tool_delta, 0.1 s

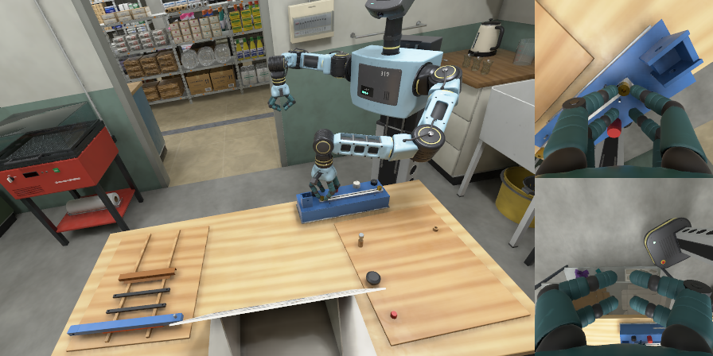R -2 536 1248, 0 100 0, 100 0 9, 13, tips 19 -15 109, 19 14 109, -19 15 109, -19 -15 109. L 119 677 773, 0 100 0, -82 0 57, 14, tips 19 15 131, 19 -15 131, -19 -15 131, -19 15 131. Base. Camera 770, -9 60 80, 99 14 0

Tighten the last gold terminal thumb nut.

R500500500500500500499t500501500i500500500m500499500r500500500 L503491500500500560495t500498499i500505498m500504498r500495498 B500500500
